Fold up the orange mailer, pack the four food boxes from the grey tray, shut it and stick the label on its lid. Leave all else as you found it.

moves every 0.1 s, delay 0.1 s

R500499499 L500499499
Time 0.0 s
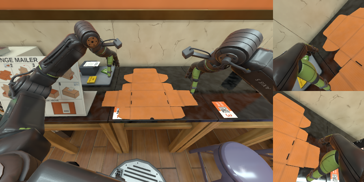C545 R565571335499600500524501597096t515488623i521606624m504606625r487607622l472604602e616556272 L467569365500600500477500403096t515512623i521394624m504394625r487393622l472396602e402560311

R500497499 L500497499
R500491499e500492500 L500491499e500492500
R500484499e500484500 L500483499e500484500
R500477499e500479500 L500477499e501479500
R500473499e499477501 L500473499e502477501
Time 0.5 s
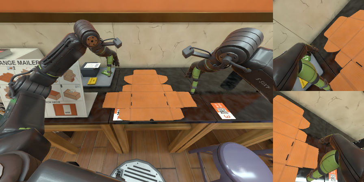C545 R565570336499600500524501597096t515488623i521606624m504606625r487607622l472604602e615557272 L467569365500600500477500403096t515512623i521394624m504394625r487393622l472396602e402560311

R500473499e499476501 L500473499e501476501
R500479499e500481500 L501479499e500480500
R500480499e500481500 L501480499e501481500
R500478499e500479500 L501478499e501480500
R500477499e500478500 L500477499e500478500
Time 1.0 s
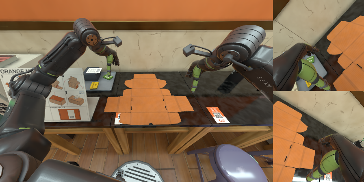C545 R565569336499600500524501597096t515488623i521606624m504606625r487607622l472604602e615556272 L467568365500600500477500403096t515512623i521394624m504394625r487393622l472396602e403560312

R500477498e500478500 L500476498e500478500
R500478498e500479499 L500477498e500479500
R501483499e501482499 L500483499e499481499
R501490499e501489499 L500490499e499488499
R500497499 L500497499e500496500
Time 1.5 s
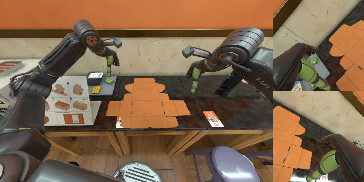C545 R565571335499600500524501597096t515488623i521606624m504606625r487607622l472604602e616556272 L467570365500600500477500403096t515512623i521394624m504394625r487393622l472396602e402560311

L500499499
hold
hold
hold
B501497502
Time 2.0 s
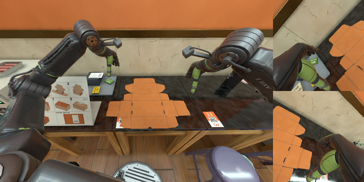C545 R565570335499600499524501597096t515488623i521606624m504606625r487607622l472604602e615556272 L467569365500600500477500403096t515512623i521394624m504394625r487393622l472396602e402559311

B502488508
B505475516
B508462524
B511451530
B512444534
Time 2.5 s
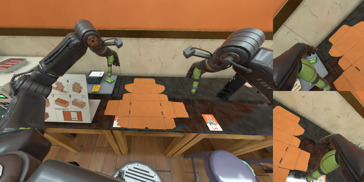C545 R566570335500600500524501597096t515488623i521606624m504606625r487607622l472604602e615556270 L468569365500600500477500403096t515512623i521394624m504394625r487393622l472396602e403559313

B513441536
B513441537
B513444536
B512449533
B509457527
